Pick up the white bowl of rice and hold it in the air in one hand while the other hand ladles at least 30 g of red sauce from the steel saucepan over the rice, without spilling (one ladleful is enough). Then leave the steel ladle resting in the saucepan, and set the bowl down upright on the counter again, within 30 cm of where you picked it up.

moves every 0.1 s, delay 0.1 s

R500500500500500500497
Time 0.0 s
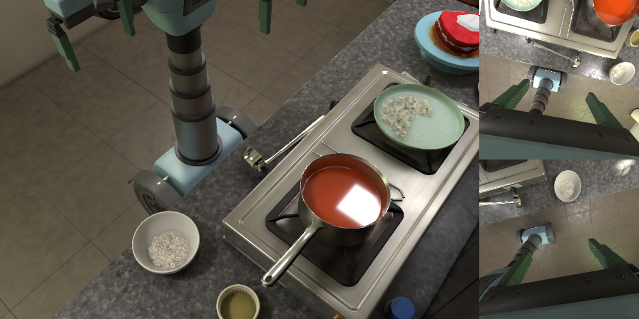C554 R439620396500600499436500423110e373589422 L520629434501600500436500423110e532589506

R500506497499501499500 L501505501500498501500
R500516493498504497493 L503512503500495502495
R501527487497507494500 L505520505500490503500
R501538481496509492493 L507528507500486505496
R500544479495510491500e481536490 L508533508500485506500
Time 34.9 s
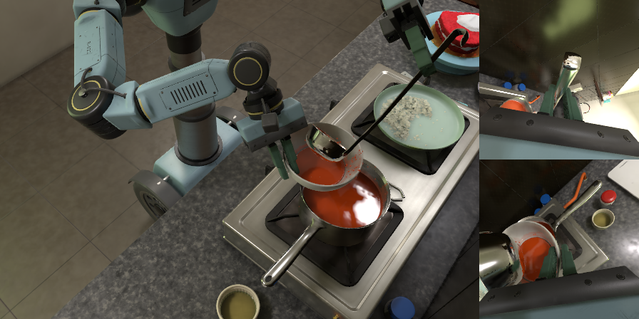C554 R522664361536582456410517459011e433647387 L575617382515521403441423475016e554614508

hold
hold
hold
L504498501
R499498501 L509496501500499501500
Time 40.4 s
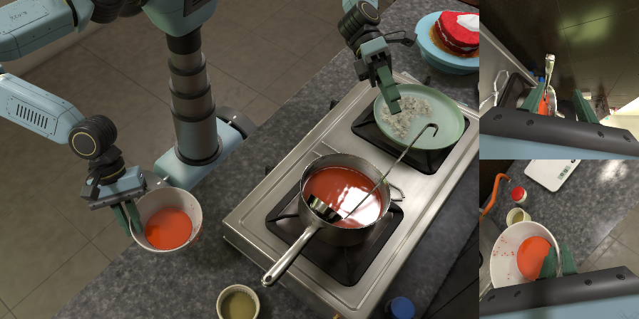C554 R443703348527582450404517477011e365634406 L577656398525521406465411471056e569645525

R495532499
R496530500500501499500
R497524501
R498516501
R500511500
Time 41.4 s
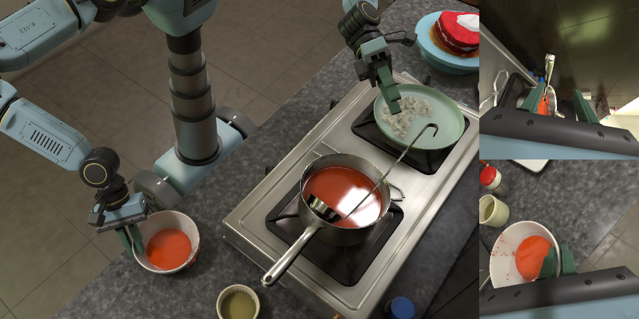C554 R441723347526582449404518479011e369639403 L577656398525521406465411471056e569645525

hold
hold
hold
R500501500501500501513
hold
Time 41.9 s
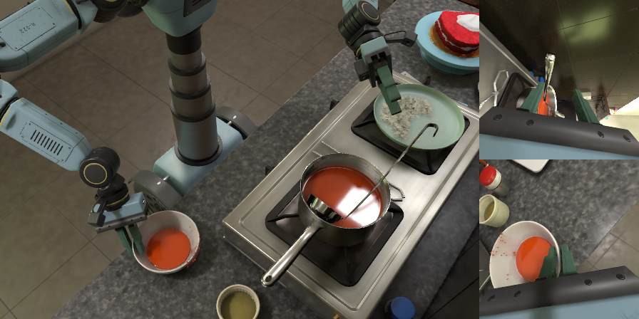C554 R441723347526582449404517479011e369639403 L577656398525521406465411471056e569645525

R500501500500500500500 L501501500
hold
R500500501500500500514
hold
hold
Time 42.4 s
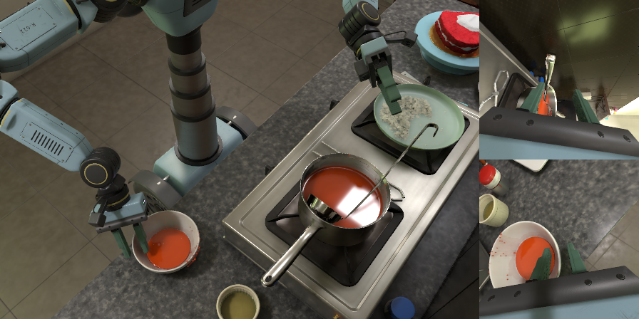C554 R441723347526582450404517478038e369639403 L577656398525521406465411471056e569645525

hold
R500500500500500500504
hold
R499497502
R497490506
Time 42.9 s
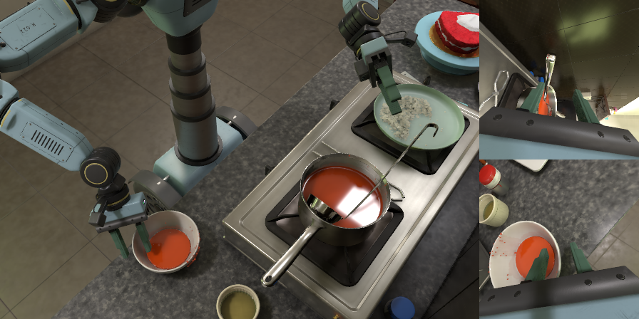C554 R441723347526582450404517478042e369639403 L577656398525521406465411471056e569645525

R495482510
R492475514
R491470516500500500506
R492467516e485481517
R494470513500500500508e487485516
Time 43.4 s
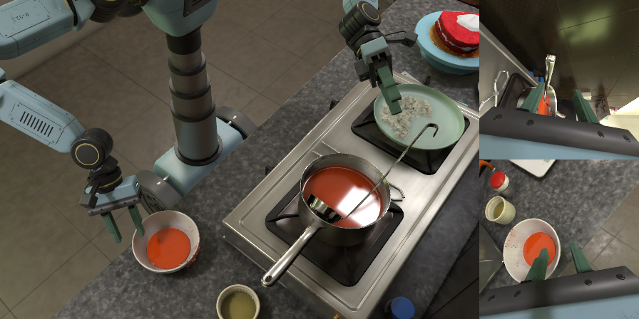C554 R437710354526582449404517478048e362630410 L577656398525521406465411471056e569645525

R495478509e491489512
R497488506501500500500
hold
R500499500
hold
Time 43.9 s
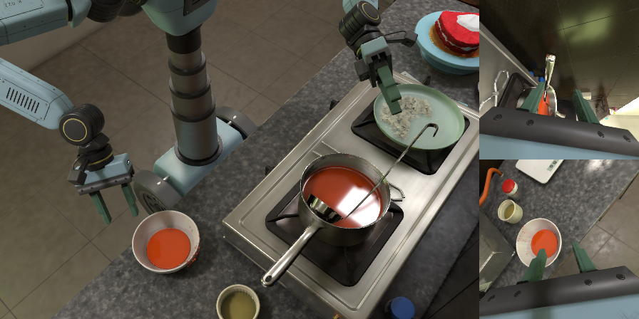C554 R435702358526583450404517479050e359626414 L577656398525521406465411471056e569645525

hold
hold
hold
hold
hold
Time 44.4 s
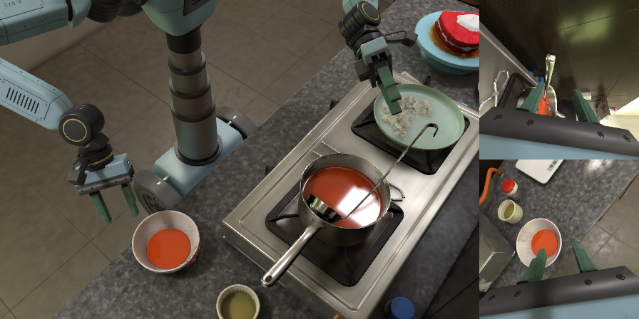C554 R435702358526583450404517479050e359626414 L577656398525521406465411471056e569645525

hold
hold
hold
hold
hold
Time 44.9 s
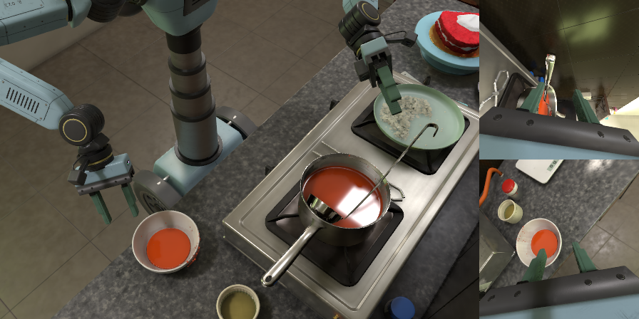C554 R435702358526583450404517479050e359626414 L577656398525521406465411471056e569645525

hold
hold
hold
hold
hold
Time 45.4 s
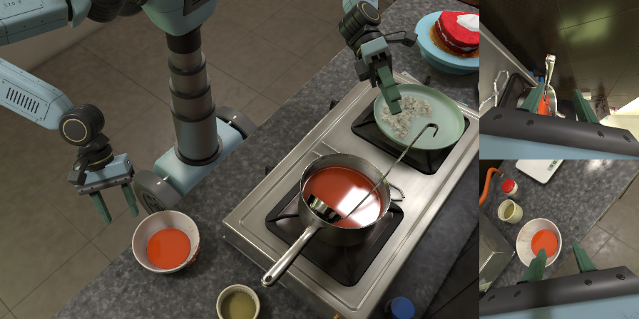C554 R435702358526583450404517479050e359626414 L577656398525521406465411471056e569645525

done
